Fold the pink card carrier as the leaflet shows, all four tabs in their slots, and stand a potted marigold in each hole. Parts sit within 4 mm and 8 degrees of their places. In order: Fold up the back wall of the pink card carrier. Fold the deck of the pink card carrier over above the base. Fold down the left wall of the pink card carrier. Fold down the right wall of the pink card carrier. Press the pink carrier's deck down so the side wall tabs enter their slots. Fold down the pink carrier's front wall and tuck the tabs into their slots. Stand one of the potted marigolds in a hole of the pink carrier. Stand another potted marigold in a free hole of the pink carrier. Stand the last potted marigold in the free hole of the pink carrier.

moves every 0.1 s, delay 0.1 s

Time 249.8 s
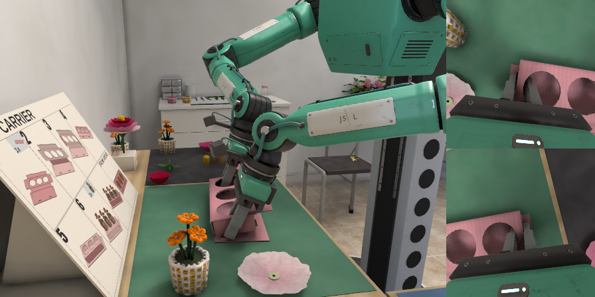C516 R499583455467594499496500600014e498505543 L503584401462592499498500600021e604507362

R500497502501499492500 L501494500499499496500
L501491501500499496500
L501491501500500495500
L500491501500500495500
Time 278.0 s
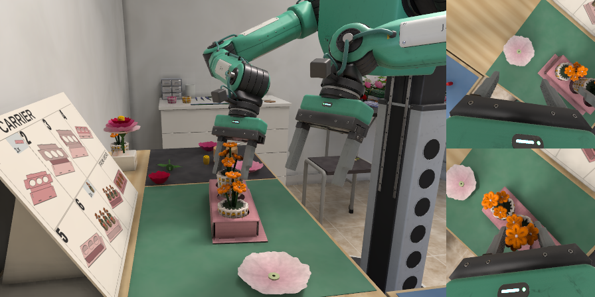C516 R502566426479590463414500551057e499504537 L537548384468592477441500581086e634483352

R501513501
R501513501
R501513501
R501512501
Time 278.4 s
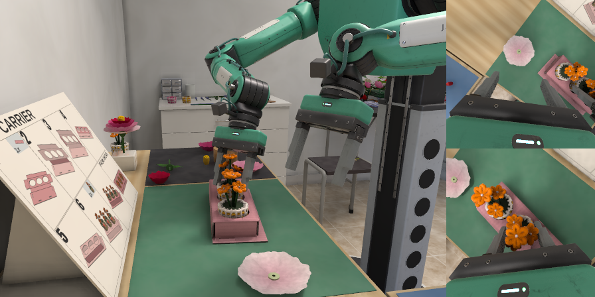C516 R502573426479590463414500551057e501507537 L537548384468592477441500581086e634483352

R500506501
hold
R500501502
hold
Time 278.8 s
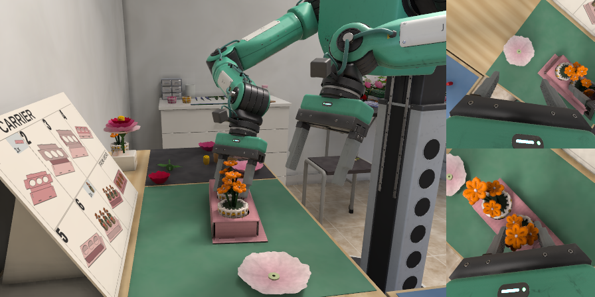C516 R502575426478590463414500550057e501508537 L537548384468592477441500581086e634483352

R500501502500500500520
R500499501
R499496499
R500495499
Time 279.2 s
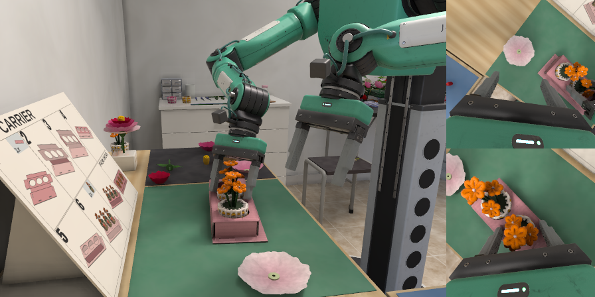C516 R502575425478590463414500550077e501508536 L537549384468592477441500581086e634483352

R501496501
R501495502
R502491504
R505477510
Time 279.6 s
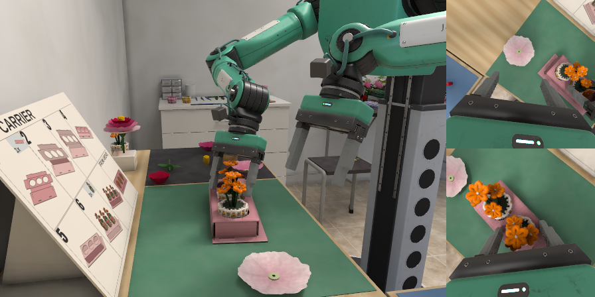C516 R502573426478590463414500550077e500507537 L537548384468592477441500581086e634483352

R509463516
R511458519
R509459521
R497467529500502500500
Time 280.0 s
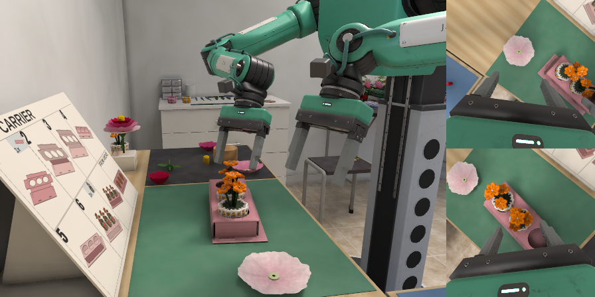C516 R506556433478590462414500551077e495500544 L537548384468592477441500581086e634483352

R483476539500504501500
R472487546499505501500
R466495549499506501500
R464499549499506500500
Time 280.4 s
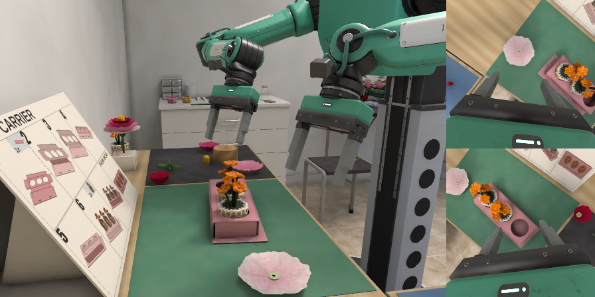C516 R495549451474589463418499557077e491495563 L537548384468592477441500581086e634483352

R463498549499507501500
R463498550499507501500
R464498549499506501500
R463498549499506501500
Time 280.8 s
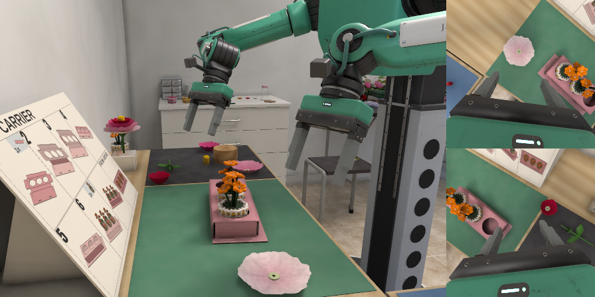C516 R479549473469588464424500564077e491492585 L537548384468592477441500581086e635483352

R463498549499506501500
R463498550499507501500
R464498549499507501500
R463498550499506501500
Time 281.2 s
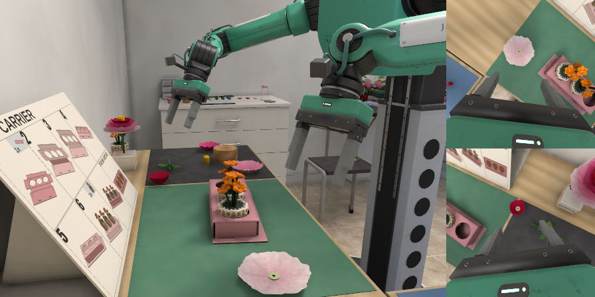C516 R462548494465587466430500572077e496489604 L537548384468592477441500581086e635483352

R463498550499506501500
R463498550499507501500
R464498549499507502500
R464498548500506502500
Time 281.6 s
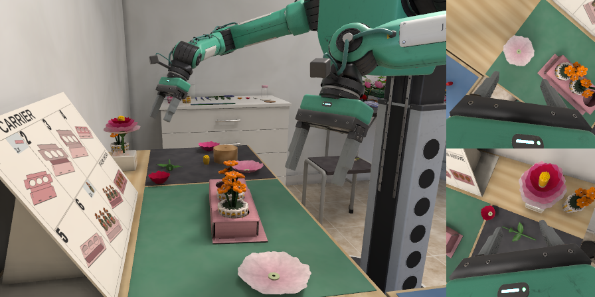C516 R446548515460586468438500578077e502485618 L537548384468592477441500581086e635483352

R463498549500506501500
R464498548499506501500
R464500547499506501500
R468508534499505501500
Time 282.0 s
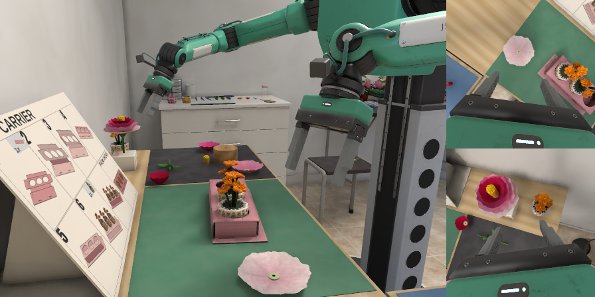C516 R429548536457585471445500583077e507483626 L537548384468592477441500581086e635483352

R472515520499504501500
R484512508
hold
hold
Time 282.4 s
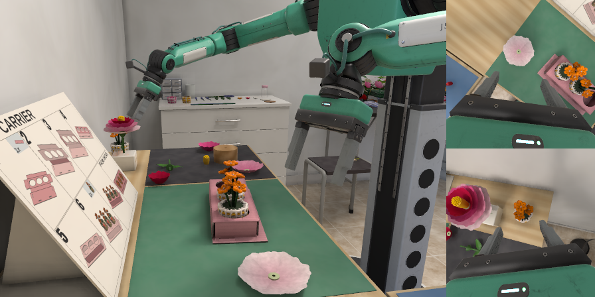C516 R421552541455585472448501585077e506485625 L536548384468592477441500581086e635483352

hold
hold
R500500500
R496507499
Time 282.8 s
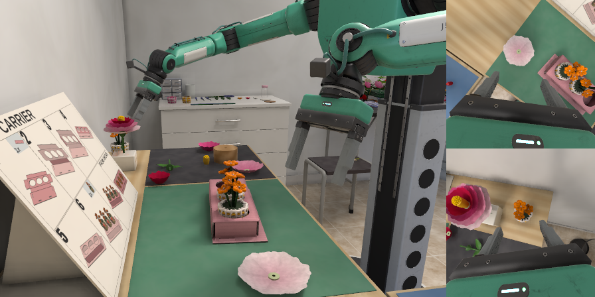C516 R422552542455585472448500585077e506485625 L537548384468592476441500581086e635483352

R490518498
R486526496
R484528493
R485528491
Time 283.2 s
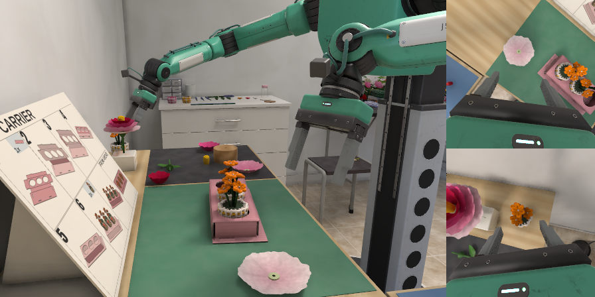C516 R416563540455585472448500585077e503490619 L537548384468592476441500581086e635483352

R486528491
R488524492
R490519494
R493511496
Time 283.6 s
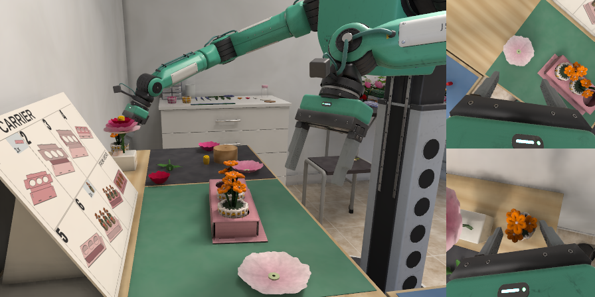C516 R410573536455585472448500585077e501494611 L537548384468592476441500581086e635483352

R498505499
hold
hold
hold
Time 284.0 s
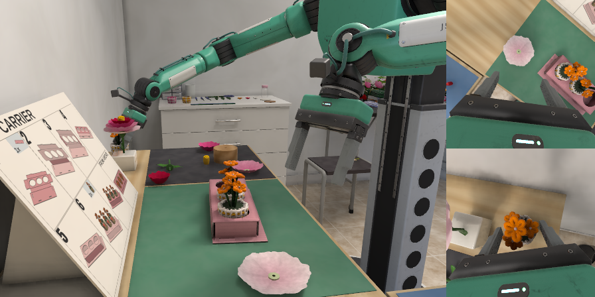C516 R409575536455585472448500585077e500496608 L537548384468592476441500581086e635483352

hold
hold
R501499499
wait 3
R501498500500500500475
hold
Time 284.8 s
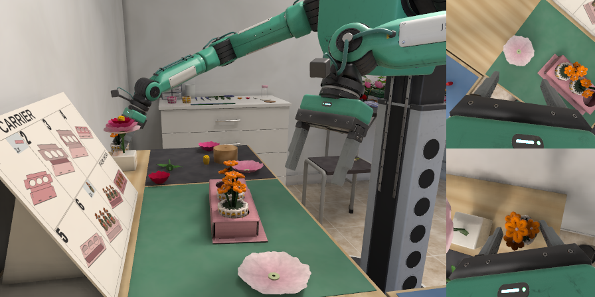C516 R409575535455585472448500585077e500496608 L537548384468592476441500581086e635483352

hold
R501500500
hold
hold
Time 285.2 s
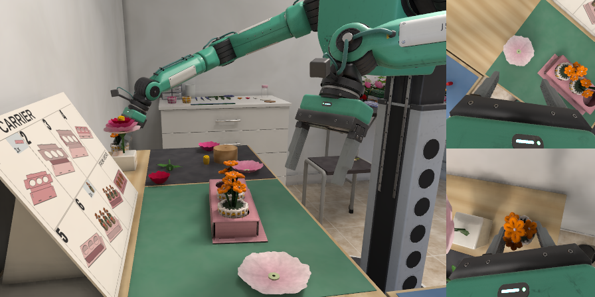C516 R409575535455585472448500585057e500496608 L537548384468592476441500581086e635483352

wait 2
R509482503e501489510
R520466505e505481523
R536466506500498500500e511482531
R551477505500497500500
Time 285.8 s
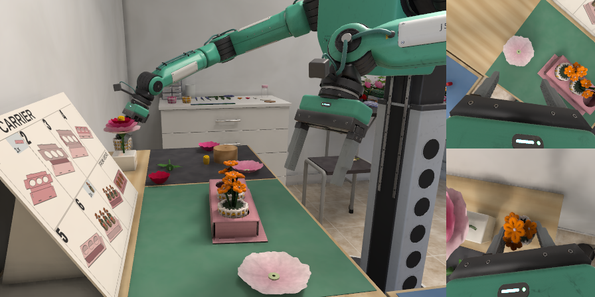C516 R415567536455585472448500585057e503490617 L536548384468592477441500581086e635483352

R557483502500497500500
R558486496500497500500
R556488485500496500500
R553490473500495500500
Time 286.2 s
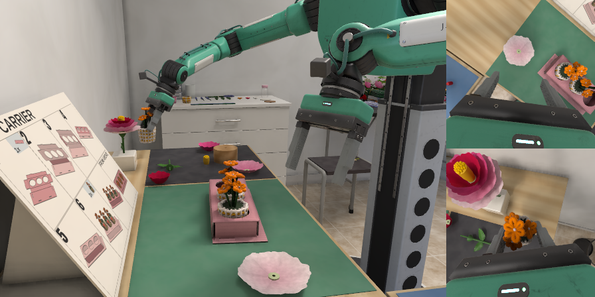C516 R439560536456585470444500583057e510487629 L537548384468592476441500581086e635483352

R547493461500494500500
R540496453500494500500
R535497449500494499500
R533498447499494500500
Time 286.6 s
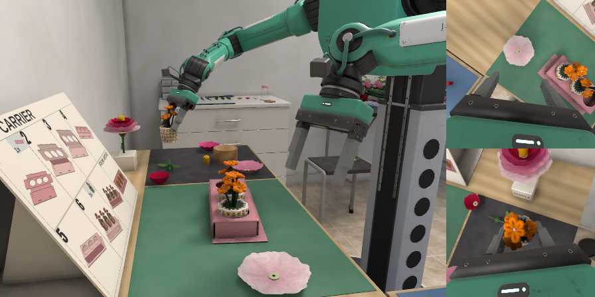C516 R458558518459585467437499577057e506492621 L537548384468592476441500581086e635483352

R532498447499494500500
R532498447500494500500
R531498446500494500500
R532498447500494500500
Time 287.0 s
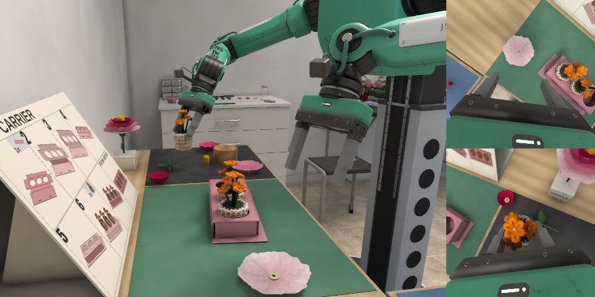C516 R472557494462585463430500571057e499499604 L537548384468592476441500581086e635483352

R531498448500494500500
R532498447499494500500
R532498447499494500500
R532498447500494500500
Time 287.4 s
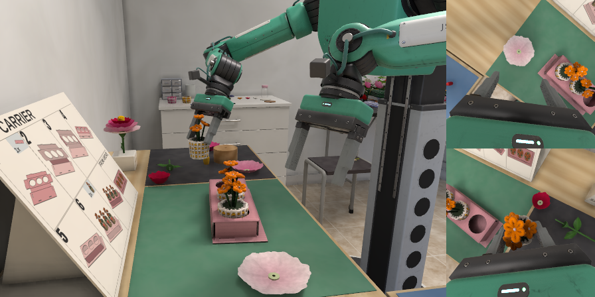C516 R485557470466585459424500565057e495504582 L537548384468592477441500581086e635483352

R531498448500494500500
R530500451499495500500
R523509464499496500500
R514516479500497500500
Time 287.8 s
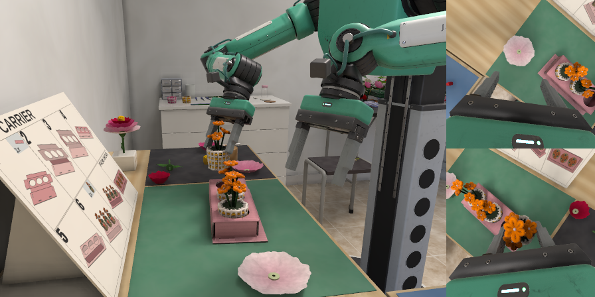C516 R498558448469585457419500558057e496507561 L537549384468592477441500581086e635483352

R506512492
R502504499
hold
hold
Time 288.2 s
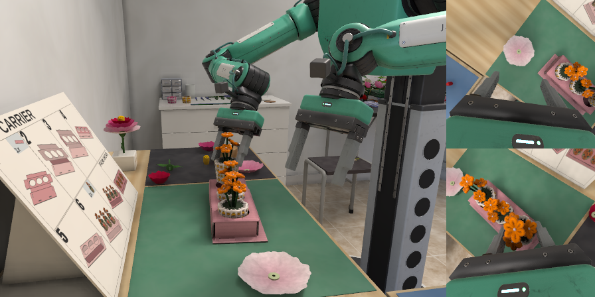C516 R501563444470585456418500557057e497509558 L537548384468592477441500581086e634483352

hold
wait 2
R500498502
hold
hold
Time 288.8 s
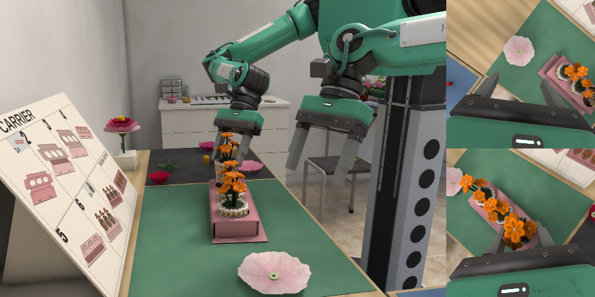C516 R500562444470585456418500557057e497509558 L537548384468592477441500581086e635483352

R501499502
hold
R502502502
R503508501
R503512501
R502513501
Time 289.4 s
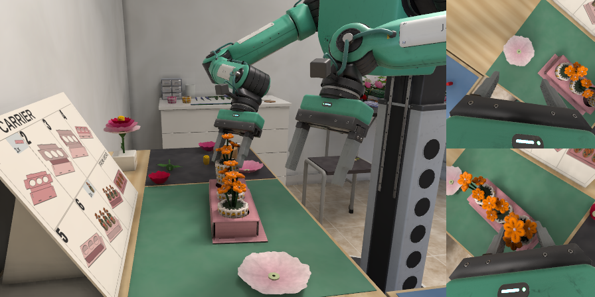C516 R501565444470585456418500557057e498511558 L537548384468592477441500581086e635483352

R501513501
R501513501
R501513502
R501513501
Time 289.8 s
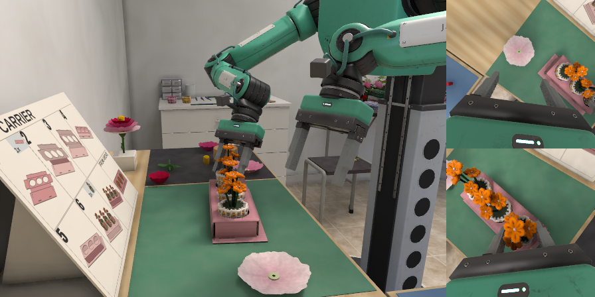C516 R501571444470585456418500557057e499513559 L537548384468592477441500581086e635483352

R500509501
R500503501
hold
hold
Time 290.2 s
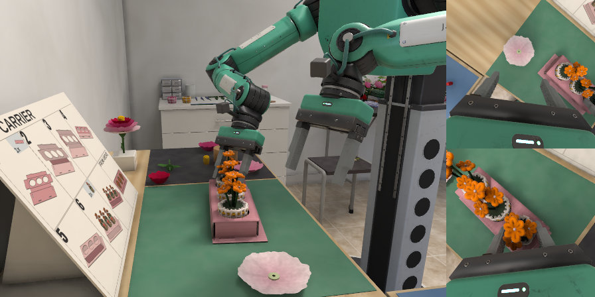C516 R501574444470585456418501557057e500514559 L537548384468592477441500581086e634483352

R499500500500500501530
R499498499
R499497499
R500496500
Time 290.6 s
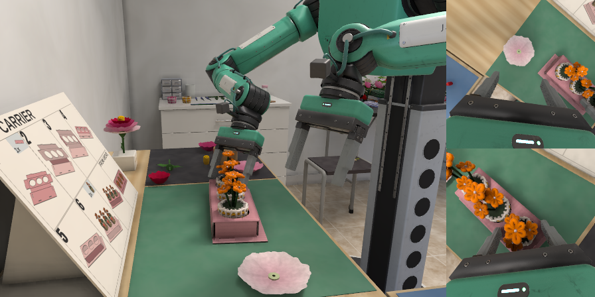C516 R501574444470584456418500557087e500514558 L537549384468592477441500581086e634483352

R501495502
R503491505
R507479512
R512466519
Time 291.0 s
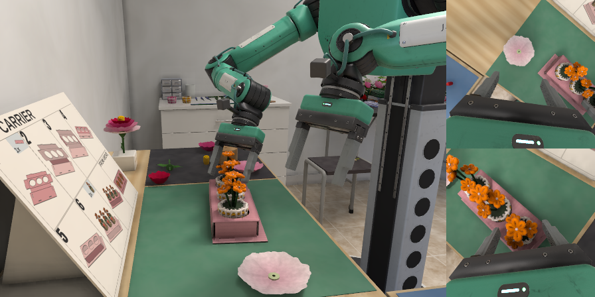C516 R502569446470584456418500557087e498512560 L537548384468592477441500581086e635483352

R515460522
R515459522
R515459522
R514462521
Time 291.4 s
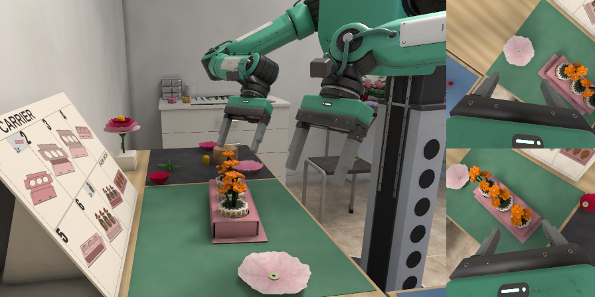C516 R508552455469584456418500557087e494505567 L537548384468592477441500581086e635483352

R509477513
hold
R501499501
hold
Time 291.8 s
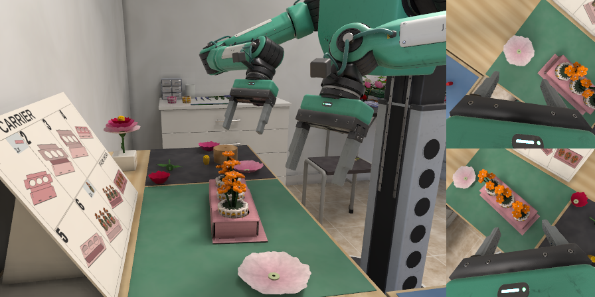C516 R511546458470584456418500557087e493503568 L537548384468592477441500581086e635483352

hold
hold
hold
hold
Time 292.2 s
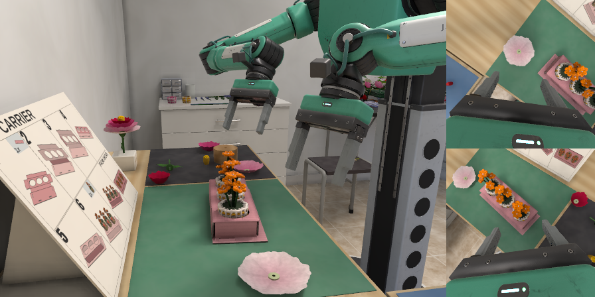C516 R511546458470584456418500557087e493503568 L537548384468592477441500581086e635483352

hold
hold
hold
hold
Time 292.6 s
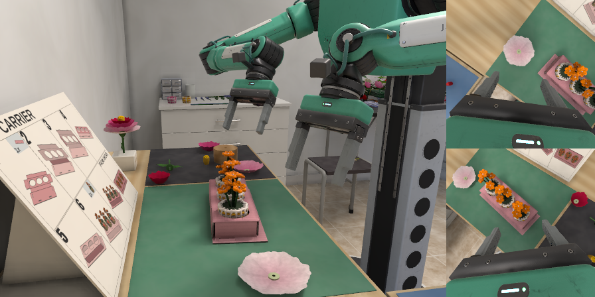C516 R511546458470584456418500557087e493503568 L537548384468592477441500581086e635483352

done
